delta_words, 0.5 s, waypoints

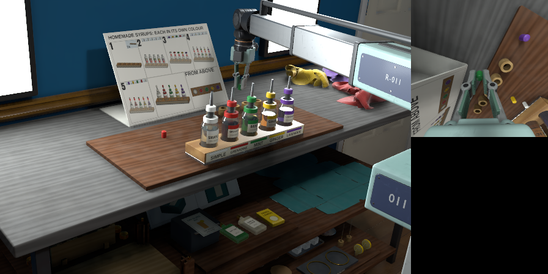R 149 508 1692, 0 100 0, 89 0 -46, 13. Base. Camera 588, 2 39 92, 100 -5 0

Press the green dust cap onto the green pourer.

R right 2 up 63 near 140 tipaway 0 close 12 B500500500
